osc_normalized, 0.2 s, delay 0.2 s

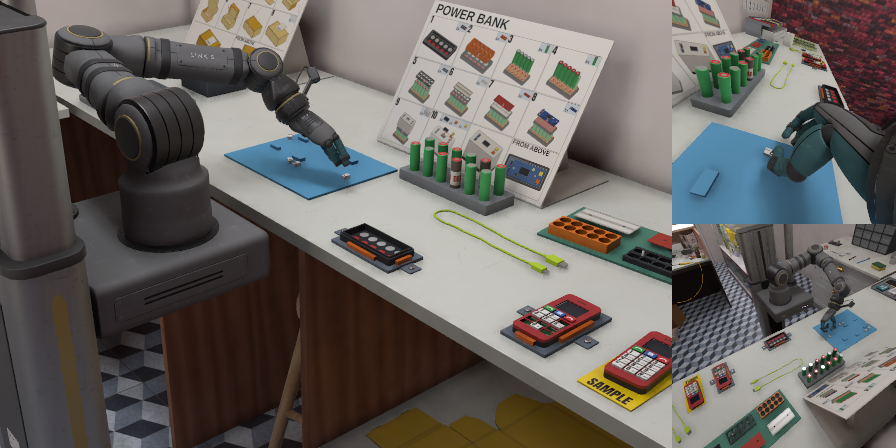R 446 68 37, 48 -10 -87, -19 -98 0, 7, tips 15 25 91, 15 54 92, 6 36 62. Base. Camera -500 -1088 640, 57 70 -44, 78 -63 0

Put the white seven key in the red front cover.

[0.003, -0.002, -0.002, 0.000, 0.000, 0.000, 0.82, 0.000, 0.000, 0.000, 0.000, 0.000, 0.000, 0.000, 0.000, 0.000, 0.000, 0.000, 0.000]
